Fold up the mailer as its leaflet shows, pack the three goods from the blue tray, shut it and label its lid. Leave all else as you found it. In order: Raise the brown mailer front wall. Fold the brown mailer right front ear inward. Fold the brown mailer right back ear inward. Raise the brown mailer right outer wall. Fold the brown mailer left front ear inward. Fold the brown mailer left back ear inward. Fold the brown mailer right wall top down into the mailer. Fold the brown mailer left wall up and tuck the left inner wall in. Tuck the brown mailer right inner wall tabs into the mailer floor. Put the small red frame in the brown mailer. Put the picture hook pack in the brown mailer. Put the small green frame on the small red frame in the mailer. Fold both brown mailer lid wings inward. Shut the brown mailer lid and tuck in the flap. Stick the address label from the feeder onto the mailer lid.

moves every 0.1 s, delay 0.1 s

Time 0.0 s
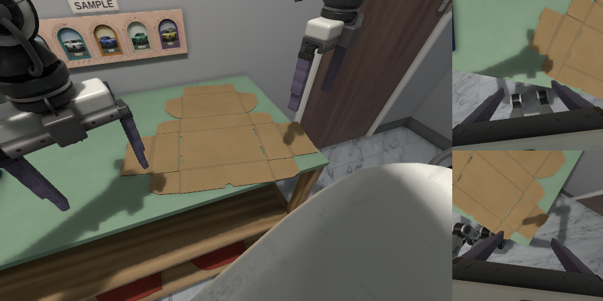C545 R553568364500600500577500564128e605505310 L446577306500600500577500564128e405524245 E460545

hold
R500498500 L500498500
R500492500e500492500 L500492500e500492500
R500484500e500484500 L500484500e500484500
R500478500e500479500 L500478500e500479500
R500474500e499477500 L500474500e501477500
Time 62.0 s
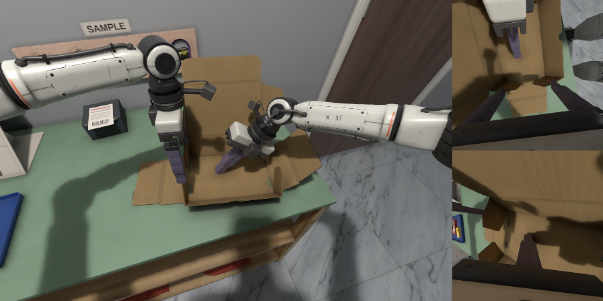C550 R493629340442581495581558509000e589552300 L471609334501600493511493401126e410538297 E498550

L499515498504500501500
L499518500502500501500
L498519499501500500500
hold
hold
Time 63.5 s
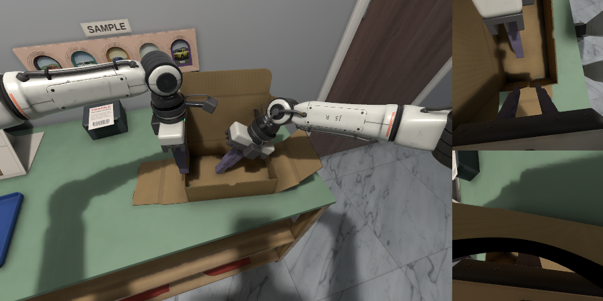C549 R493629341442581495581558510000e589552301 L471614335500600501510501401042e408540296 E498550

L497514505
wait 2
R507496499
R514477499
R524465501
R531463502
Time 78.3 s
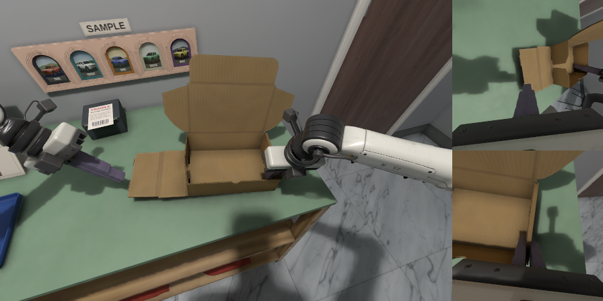C550 R533628334485594529599512512009e611563282 L431613322556582507582443510000e367546247 E498550

R499500501501500501500 L516534502
L530521503
R501500500 L537507505500500501500
L538497505
R495500499500500500500 L537486504
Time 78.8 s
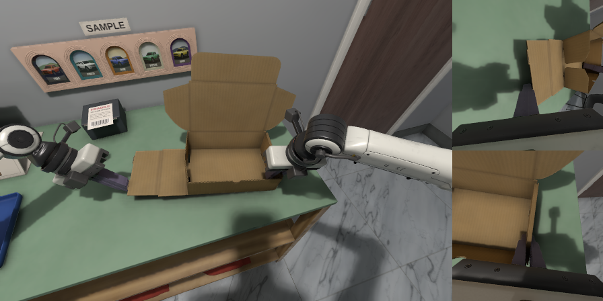C550 R534627334486594530599511512009e611563281 L439627322556582507582443510000e370551252 E498550

R487500497500499501500 L537478503
R492500499501499499500 L526474503
R492500499501499499500 L527471502
R489500498500499499500 L525480501500501503500e507493516
R495500499500500498500 L515491502499500508500
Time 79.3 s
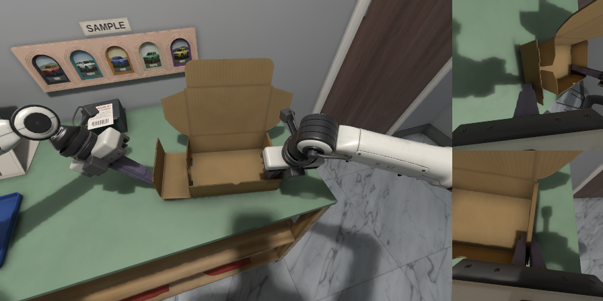C550 R534628334493595531599504512009e608563284 L454616324556583507582444510000e372550259 E498550

R496500499501500499500 L512496502498500510500
R497500499501499500500 L512496501498500511500
R497500500500499500500 L517492501498500514500
L522488502498500517500
L524487503498500519500
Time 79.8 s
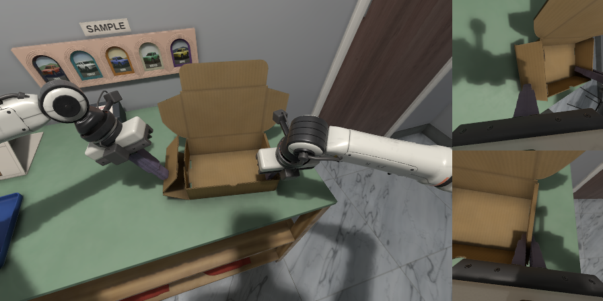C550 R533628334497595531599500512009e605563286 L461612325538592504592462512000e380547272 E498550

L523488503498500519500
L522490503498500519500
L520493503498500517500
L512496502499500511500e530489518
Le510492506
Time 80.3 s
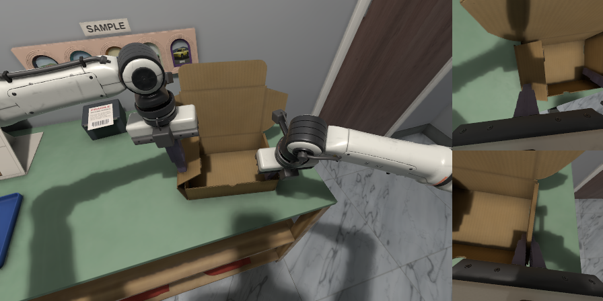C550 R533628334496595531599500512009e605563286 L473607326508600500599492513000e403540293 E498550

L499499500
hold
R500500500 L501500501501500500540
L501500502505500501540
L500499504510501502540
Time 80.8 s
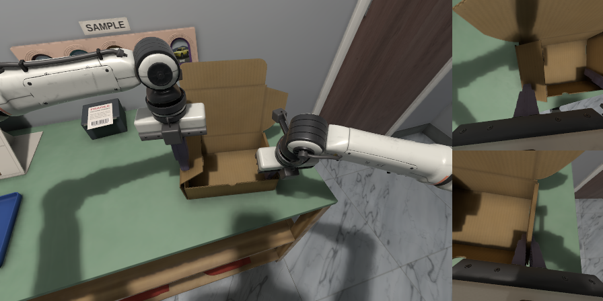C550 R532627334496595531599500512009e605563286 L474606326501600500599499513000e406538294 E498550

L499499503513500503540
L500499501514500502530
L499500500514500502500
L498502500513500502500
L502508500508500501500
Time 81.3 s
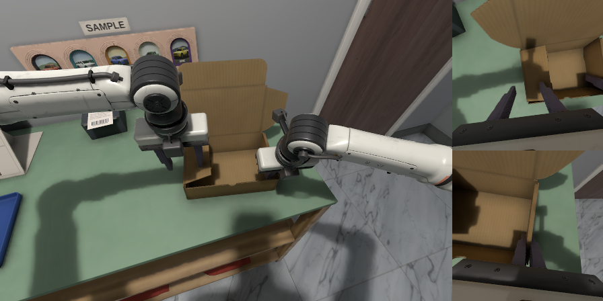C550 R532627334496595531599500512009e605563286 L474605327497597523599500512064e404536293 E498550

L506514500
L507518501
L505520501
L503520500
L501520499
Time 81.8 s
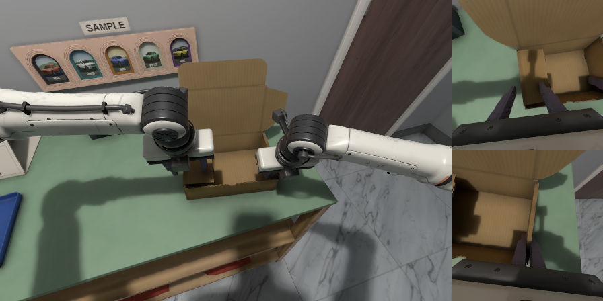C550 R532627334496595531599500512009e605563286 L476612328496595530599500513064e406540294 E498550

L497519499
L492518499
L490518499
L491518499e494505496
L494517499
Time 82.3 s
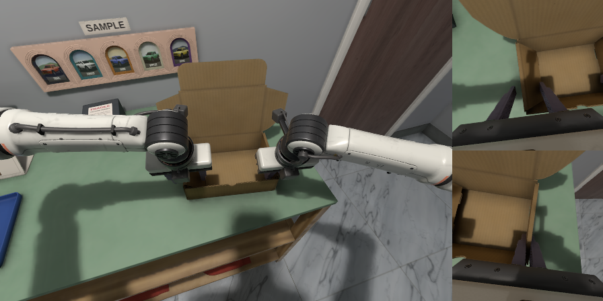C550 R532627334496595531599500513009e605563286 L474622327496595530599500512064e404545293 E498550

L497515499
L499509500
L499503500
hold
hold
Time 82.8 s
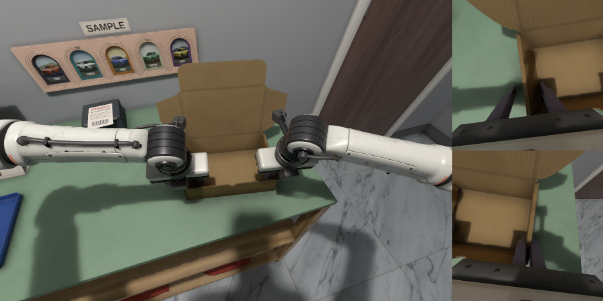C550 R532628334496595531599500513009e605563286 L473628327496595530599500512064e403548292 E498550

L500500500
hold
R500500500500500500540 L500500500500500500460
R500500500500500500540 L500500500500500500460
R500500500500500500540 L500500500500500500460
R501500500500500499540 L500500500500500500460
R502500500501501499540 L499500500500500500476
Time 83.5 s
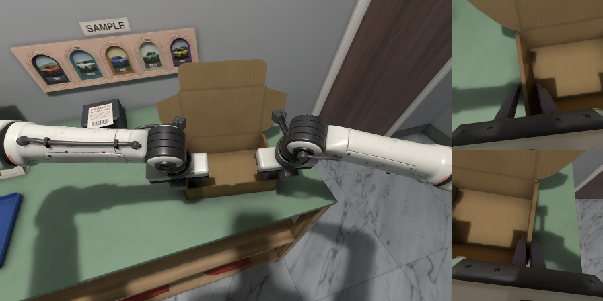C550 R532628334496595530599500513009e605563286 L473628327496595530599500512034e403548292 E498550

R501500500501501500540
R501500501500500500540 L500500500
R500501500500499500530
hold
hold
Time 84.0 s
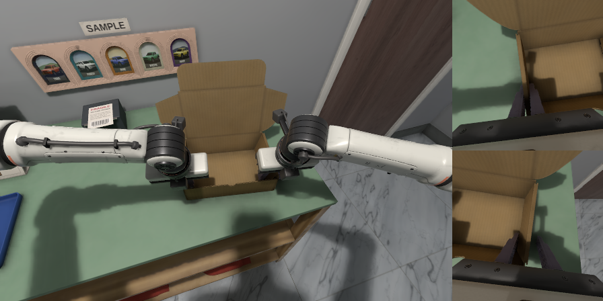C550 R532628334496595531599500513049e605563286 L473628327496595530599500512011e403548292 E498550

hold
hold
hold
hold
hold
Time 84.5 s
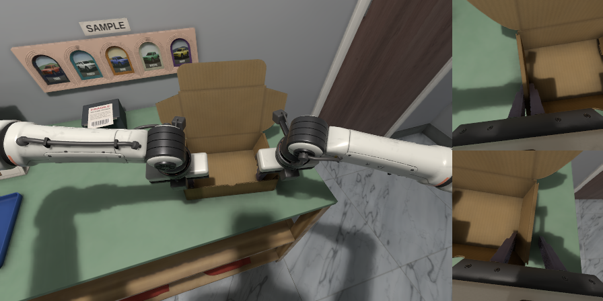C550 R532628334496595531599500513060e606563286 L473628327496595530599500512011e403548292 E498550

hold
R500488497 L500499500
R501467491 L500498500
R501453489499501500500 L499498500
R498453490498500501500 L499498500
R488465499495500503500
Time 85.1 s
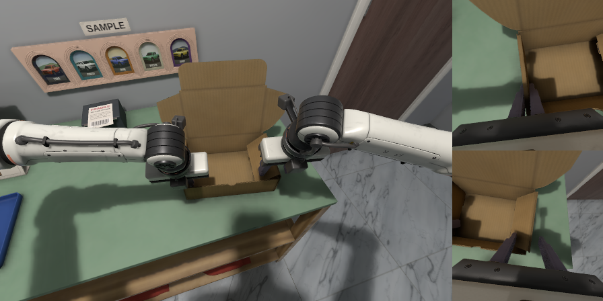C550 R532613330495595531599501512060e607559287 L473628327496595530599500512011e403548292 E498550

R474481511492499507500 L500498500
R463493521489498511500
R459498525487498513500
R457500524488499513500
R455501521490499511500 L501501500
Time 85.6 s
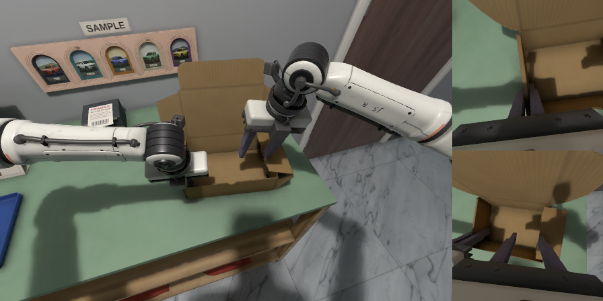C550 R516606338479597512597520513060e597556295 L472627327496595530599500512011e403548292 E498550

R453503514493499508500 L500502500
R450506504 L500503500
R448508497500500502500
R448509495
R458512496
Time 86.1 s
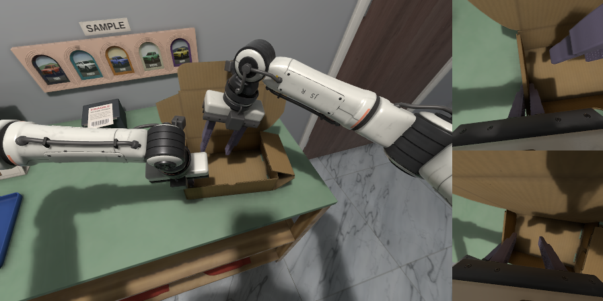C550 R489608342469595502595530511060e576557302 L473628327496595530599500512011e403548292 E498550

R475517497
R490520499e492513496
R498520500
R502523500
R503530498
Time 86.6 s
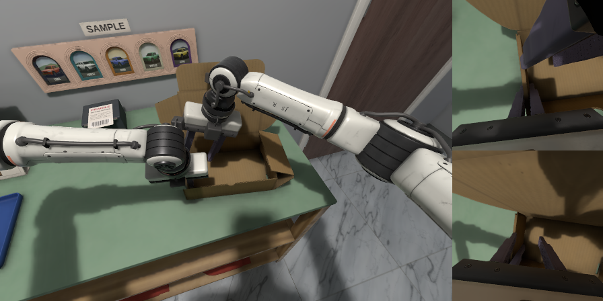C550 R479614342467594504594533512060e566561303 L472628328496595530599500512011e403548292 E498550

R504532498
R504532498
R499502502500500500500 L499502502
hold
hold
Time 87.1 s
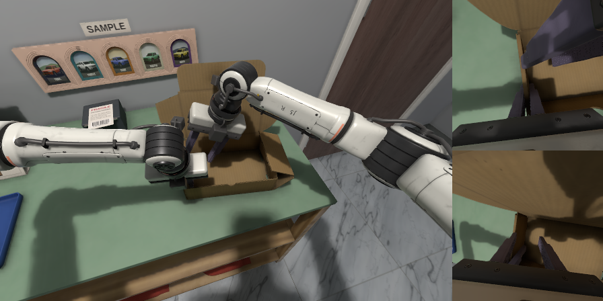C550 R479614342460591503591540512060e570563301 L472628328497595530599499512011e403548291 E498550

L501499499500500500500
hold
L501500500
R501508500500500498500
R501514499
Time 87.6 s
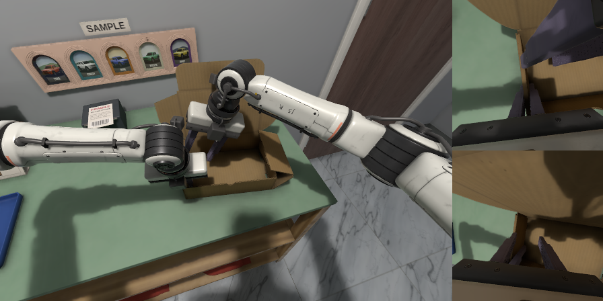C550 R479615342461592504592538512060e569563301 L472628328497595530599500513011e402548291 E498550

R501519499
R501524499 L501500500
R502526499
hold
hold
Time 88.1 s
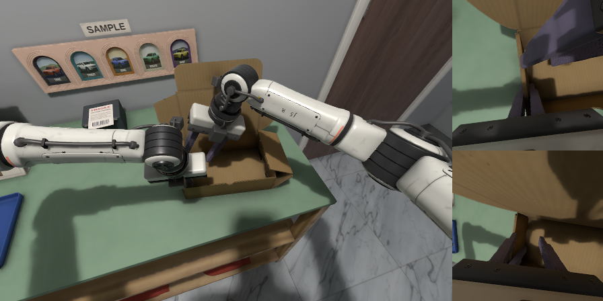C550 R478616343457590503590542513061e570564301 L471629328497595530599499513011e402549292 E498550

R503517499 L501500500500500500497
R503509499 L501500500500500500506
R502505499
R501502499
R501502499
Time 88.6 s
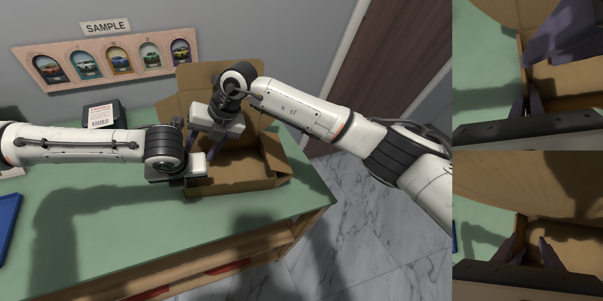C550 R479615342460592503591539512060e570563301 L472628328497595531599499513011e402548291 E498550

hold
hold
hold
R500503499 L501500501500500500506
hold
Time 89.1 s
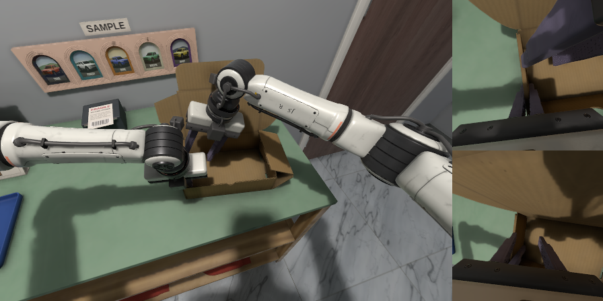C550 R479614342462592503592538512060e569562302 L472628327496595530599500513009e402548291 E498550

R500504499
R500505499
R500509499
R500514499
R501518499
R501522499
